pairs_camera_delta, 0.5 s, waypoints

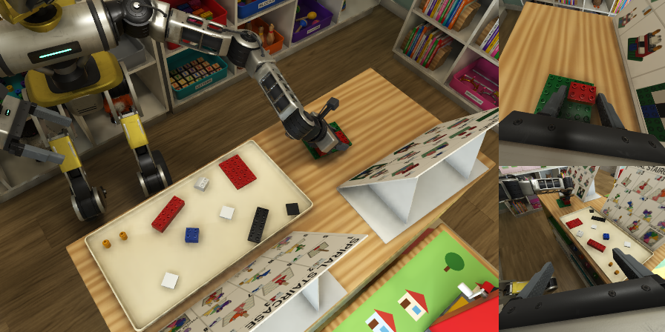R -401 -58 814, 79 29 53, 20 71 -68, 110. L 258 -80 1113, 64 11 76, 43 76 -48, 56. Camera 902, 4 -55 -83

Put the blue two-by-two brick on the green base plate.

R: position x=+0 y=+0 z=+0 | L: position x=-5 y=-13 z=-28 rotation rx=-0.2 ry=+1.4 rz=+2.1 grip=-11
